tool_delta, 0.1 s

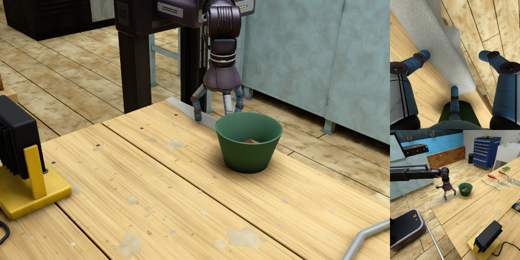R 71 504 961, 2 100 1, 95 -2 -30, 102, tips 0 -59 147, 50 29 147, -53 29 146. Camera 1369, 0 49 87, 100 -1 0

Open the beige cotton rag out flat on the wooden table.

R473487499500501496497t500502500i500500500m503499501
